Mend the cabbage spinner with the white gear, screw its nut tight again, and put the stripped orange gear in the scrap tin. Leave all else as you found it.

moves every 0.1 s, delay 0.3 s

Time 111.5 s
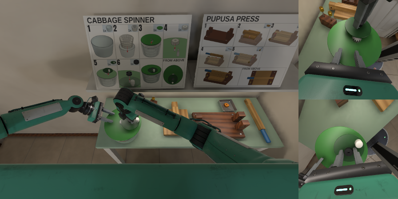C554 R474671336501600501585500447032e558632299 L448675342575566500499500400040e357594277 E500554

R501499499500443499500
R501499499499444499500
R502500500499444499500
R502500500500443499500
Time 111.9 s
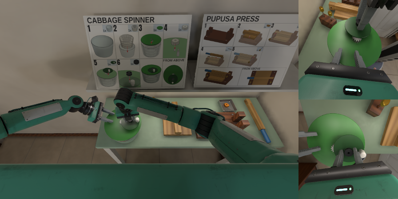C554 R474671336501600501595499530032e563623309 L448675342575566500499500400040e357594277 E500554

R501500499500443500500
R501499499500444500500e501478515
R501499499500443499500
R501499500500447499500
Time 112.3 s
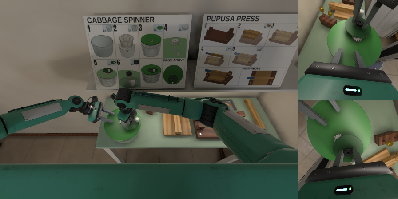C554 R475671336501600501538499592032e565614316 L448675342575566500499500400040e357594277 E500554

R501499500500468500500
R501499499500489500500
hold
hold
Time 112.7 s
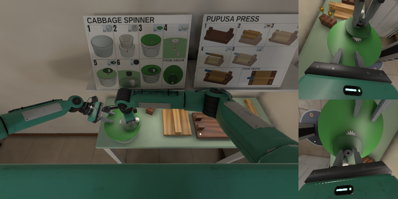C554 R475671336500600500456500590032e565606322 L448675342575566500499500400040e357594277 E500554

R501499500500500500468
hold
hold
hold
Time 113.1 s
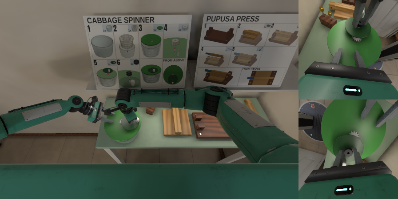C554 R475671336500600500447500585032e565605323 L448675342575566500499500400040e357594277 E500554

R501500499500504500500
R501499499500519501500
R501499499500535501500
R500499499500546501500
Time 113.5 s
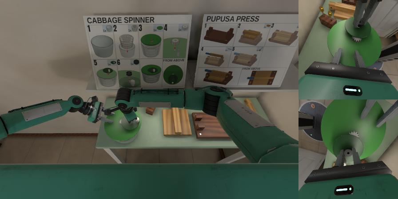C554 R475671336500600500448500585025e565605323 L448675342575566500499500400040e357594277 E500554

R500499499500553501500e498516489
R500499499500556502500
R500499499501556502500
R500499499501556502500
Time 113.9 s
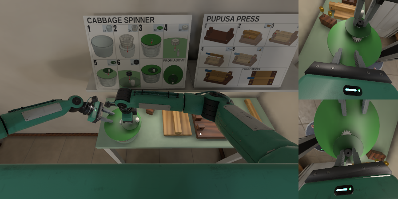C554 R475671336501600500503500600025e565610319 L448675342575566500499500400040e357594277 E500554

R500498499501556502500e495519485
R500498499501556502500
R500498500501556502500
R500498500501556502500
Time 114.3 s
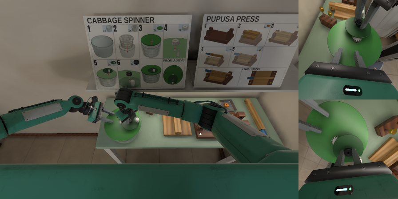C554 R475672336501600500578499563025e564619313 L448675342575566500499500400040e357594277 E500554

R499498499501556502500e490518480
R499498499501556502500
R500498500501556502500
R500497500501556503500e486517477
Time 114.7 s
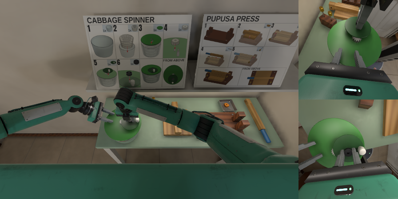C554 R475672336501600500598499482025e561627304 L448675342575566500499500400040e357594277 E500554

R499497499501556503500
R499497499502557502500e482515475
R500497499502554502500
R500497500501540502500
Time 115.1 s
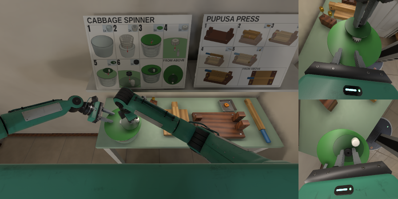C554 R475672336501600499551499414025e555635294 L448675342575566500499500400040e357594277 E500554

R500497500501525501510
R500497500501512501507
R501498499501500501500
R501500499501476500500e512494514
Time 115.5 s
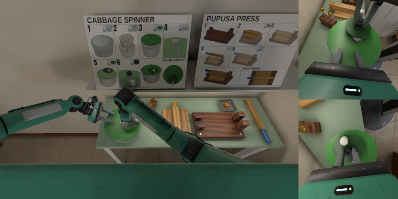C554 R475672335501600499484499401027e547641284 L448675342575566500499500400040e357594277 E500554

R501500500501454499500
R501500500500444499500
R501500499500443499500e519484529
R501500499500443499500
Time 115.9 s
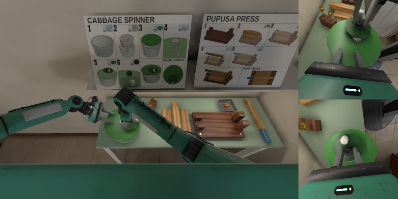C554 R474671336500600501502501400032e548641285 L448675343575566500499500400040e357594278 E500554

R501500499500443499500
R501500499499443499500
R501500499499443499500e512479525
R501499499500443500500
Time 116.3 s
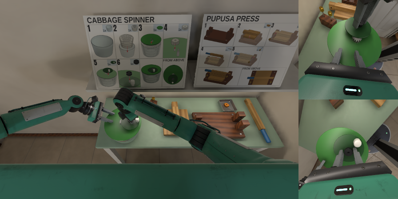C554 R474671336501600501578500437032e557634297 L448675342575566500499500400040e357594277 E500554

R502499500500444499500
R501499499499444499500
R501500499499443499500
R501500500500443499500
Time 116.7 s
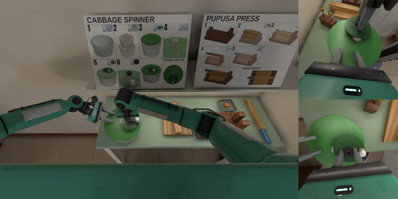C554 R475671336500600501598500520032e562625307 L448675342575566500499500400040e357594277 E500554

R501499500500443499500e503477517
R501499499500443499500
R502500499500444499500
R502500499500444499500
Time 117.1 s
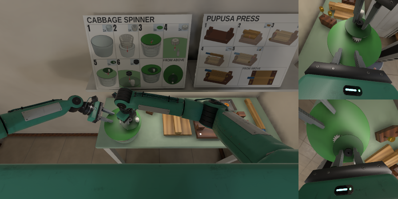C554 R475671336500600501557499582032e565616315 L448675342575566500499500400040e357594277 E500554

R501499500500447500500
R501499500500467500500
R501499500500489500500
hold
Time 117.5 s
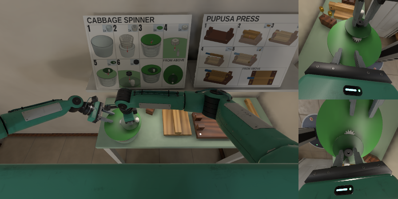C554 R475671336500600501465499594032e565607321 L448675342575566500499500400040e357594277 E500554

R501499499
R501499499500501500468
hold
R501500499500500500500
hold
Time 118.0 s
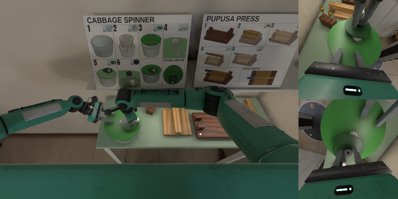C554 R475671336500600501447499585032e566605323 L448675342575566500499500400040e357594277 E500554

R501500499500503500500
R501500499500518500500
R500500499500535501500e499509494
R500499499500547501500
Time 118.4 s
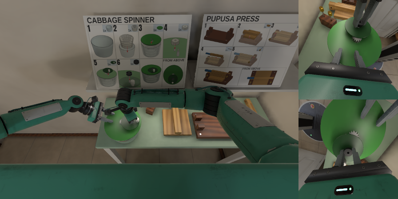C554 R475671336500600501448500585025e566605322 L448675342575566500499500400040e357594277 E500554

R500499499500553501500
R500499499500555502500
R499499499500557502500
R499499500500557502500e496519486
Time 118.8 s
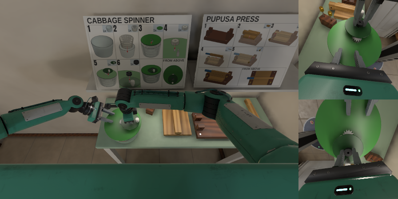C554 R475672336501600501492499600025e565609320 L448675342575566500499500400040e357594277 E500554

R499498500500556502500
R499498500500556502500
R499498500501556502500
R499498499501556502500e493519481
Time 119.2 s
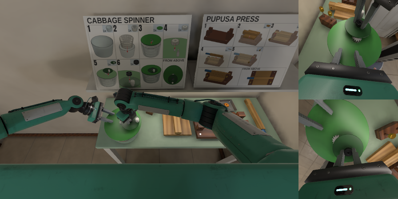C554 R475672336501600500571499571025e564618314 L448675342575566500499500400040e357594277 E500554

R499498499501556503500
R499497500501556503500
R500497500501557502500e488518477
R500497500501557502500
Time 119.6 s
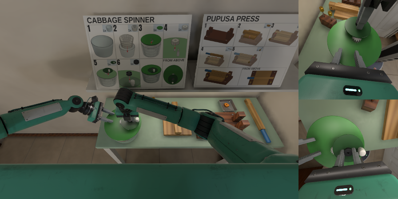C554 R475672336502600500600498493025e561627305 L448675342575566500499500400040e357594277 E500554

R500497500501556502500
R500496499502556502500e483515476
R500496499502554502500e483512477
R500497500501540501500e485508482
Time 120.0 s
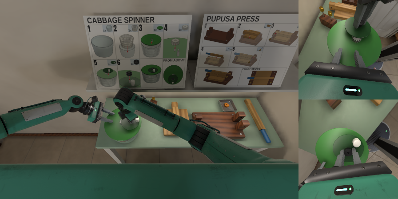C554 R475672336501600499559499419025e555635295 L448675342575566500499500400040e357594277 E500554

R500497500501525501510
R501497500501512501507
hold
hold
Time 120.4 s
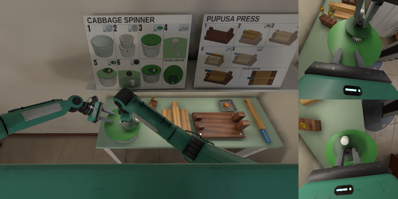C554 R474672335501600500488500401025e548641285 L448675342575566500499500400040e357594277 E500554

R501500499500496500500
R500500499500476499500
R500500499501454499500e517488525
R501500500501445499500
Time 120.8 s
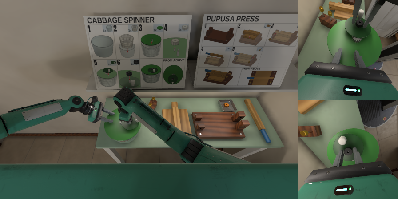C554 R474671336500600500477500403032e547641283 L448675342575566500499500400040e357594278 E500554

R502500500500443499500
R502500499499443499500
R501499499499443499500e516480527
R501499499500443499500
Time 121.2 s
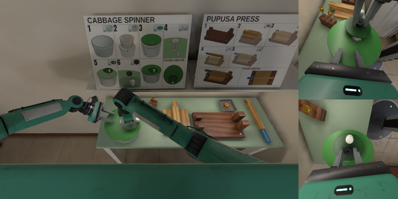C554 R474671336501600501534501406032e553637291 L448675342575566500499500400040e357594278 E500554

R501500500500443499500
R501500499499444499500
R502499499499444499500
R501499499500443499500e507478521
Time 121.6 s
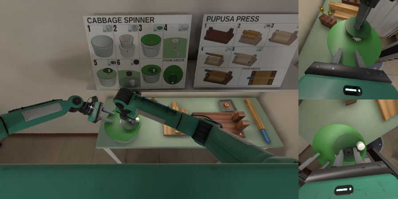C554 R474671336501600501594500466032e560629303 L448675342575566500499500400040e357594277 E500554

R501500500500443499500
R502500500499444499500
R501499499499444499500
R501499499500443500500
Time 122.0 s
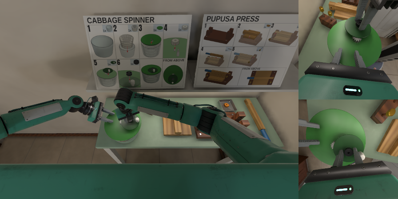C554 R474671336501600501586499550032e564620312 L448675342575566500499500400040e357594277 E500554

R501499499500443500500
R501500499500443499500
R501500500500447499500e499479513
R501499500500468500500
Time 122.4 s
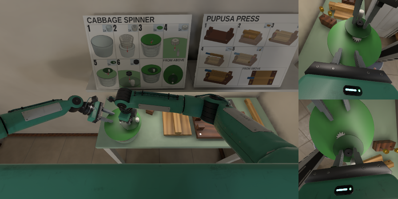C554 R475671336500600501518499598032e565611318 L448675342575566500499500400040e357594277 E500554

R501499500500489500500
hold
hold
R501499499500501500468
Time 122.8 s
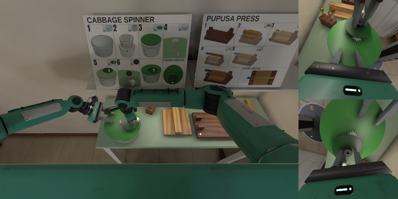C554 R475671336500600501449500586032e565604323 L448675342575566500499500400040e357594277 E500554

hold
hold
hold
R501499499500503500500
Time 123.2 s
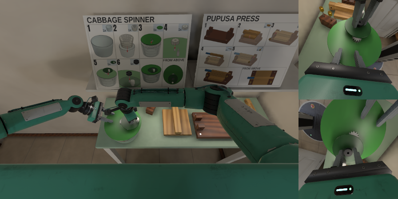C554 R475671336500600500448500585032e565604323 L448675342575566500499500400040e357594277 E500554

R501499499500518501500
R501499499500535501500
R500499499500546501500
R500498499500553501500
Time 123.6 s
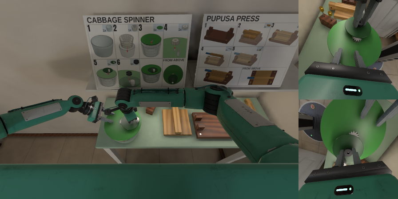C554 R475671336500600500449500586025e565604323 L448675342575566500499500400040e357594277 E500554

R500498499500556501500e497517488
R500498499500556501500
R500498499500556501500
R500498499500556501500
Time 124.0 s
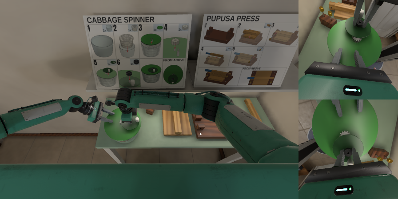C554 R475671336500600500513500599025e565611318 L448675342575566500499500400040e357594277 E500554

R500498499500556502500e494519484
R500498499501556502500
R500497500501556502500
R500497500500557502500e491519480
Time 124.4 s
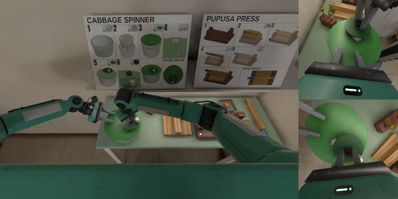C554 R475672336501600500584499554025e564620312 L448675342575566500499500400040e357594277 E500554

R500497499501556502500
R500497499501556502500
R500497499501557502500e486517477
R500497500501556502500
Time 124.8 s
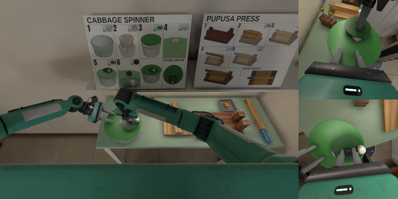C554 R475672336501600500596499471025e560628303 L448675342575566500499500400040e357594277 E500554

R500496500501556502500
R501497499501554502500e483513476
R500497499501540501500
R500497499501525501510
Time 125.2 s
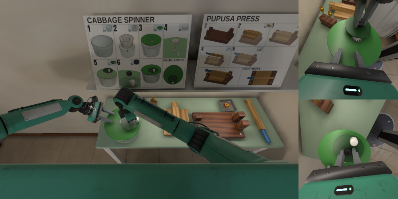C554 R475672336501600499541499409025e554636293 L448675342575566500499500400040e357594277 E500554

R501497499501512501507
R501498499
hold
R501500500500496500500
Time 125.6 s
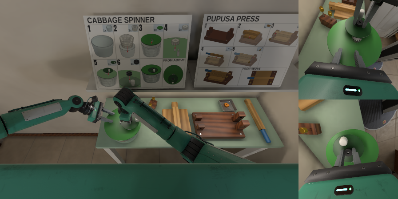C554 R475672336501600500480500402027e548641284 L448675342575566500499500400040e357594277 E500554

R500500500500476499500
R500500499500454499500e517488524
R502500499500445499500
R502500500500443499500
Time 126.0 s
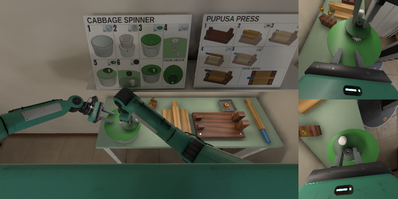C554 R474671336500600500479500402032e548641284 L448675342575566500499500400040e357594278 E500554

R501499499500443500500e517482528
R501499499500443499500
R501500499500443499500
R501500499499443499500
